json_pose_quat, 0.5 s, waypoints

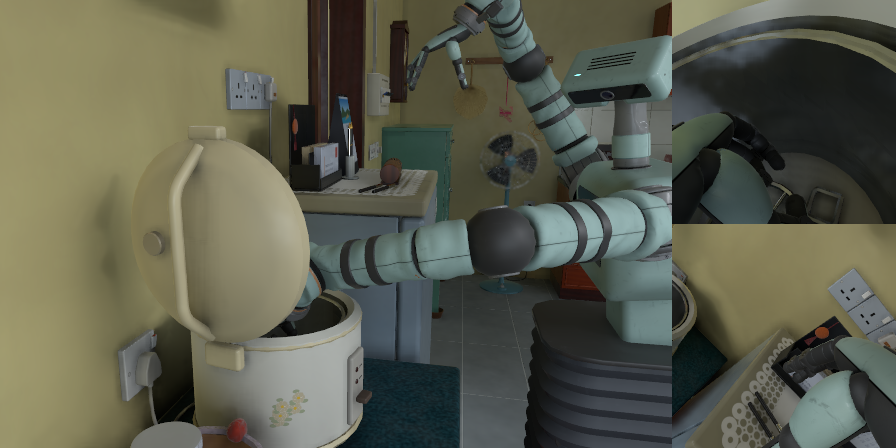R 404 38 573, 0 0 -100, 100 0 0, 81, tips 13 -10 103, 18 89 104, 3 90 105. L 650 301 112, -11 -34 -93, -99 0 12, 15, tips 14 -20 90, 14 -59 92, 6 -36 62. Camera 355 1136 527, 22 -95 -21, -97 -22 0
{"right": {"position": [0.404, 0.038, 0.573], "rotation": [0.000, -0.707, -0.707, 0.002], "gripper": 0.081, "thumb": [0.013, -0.010, 0.103], "index": [0.018, 0.089, 0.104], "middle": [0.003, 0.090, 0.105]}, "left": {"position": [0.650, 0.301, 0.112], "rotation": [0.164, 0.702, -0.688, 0.081], "gripper": 0.015, "thumb": [0.014, -0.020, 0.090], "index": [0.014, -0.059, 0.092], "middle": [0.006, -0.036, 0.062]}}

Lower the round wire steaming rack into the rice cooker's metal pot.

{"right": {"position": [0.403, 0.038, 0.574], "rotation": [0.000, -0.707, -0.707, 0.001]}, "left": {"position": [0.641, 0.299, 0.232], "rotation": [0.163, 0.702, -0.689, 0.079], "gripper": 0.023, "thumb": [0.013, -0.014, 0.091], "index": [0.013, -0.065, 0.092], "middle": [0.006, -0.036, 0.063]}}
